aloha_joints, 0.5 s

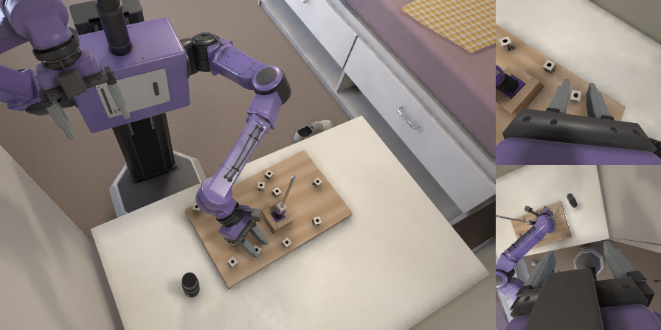R joints 156 24 78 70 -2 -132 99, 427 -101 473, 38 10 -92, 2 -99 -10, 94. L joints 111 23 63 85 36 92 71, 671 167 76, 61 38 -69, 53 -85 0, 34. Torso joints 719. Base. Camera 895 -52 1042, -42 27 -87, 41 91 8
[1.934, 0.406, 1.108, 1.487, 0.634, 1.607, 1.247, 0.36, 2.716, 0.422, 1.369, 1.230, -0.036, -2.310, 1.732, 1.00, 0.719, 0.000, 0.000, 0.000]

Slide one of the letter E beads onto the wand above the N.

[1.895, 0.404, 1.095, 1.491, 0.607, 1.585, 1.290, 0.36, 2.716, 0.422, 1.369, 1.230, -0.036, -2.310, 1.732, 1.00, 0.719, 0.000, 0.000, 0.000]
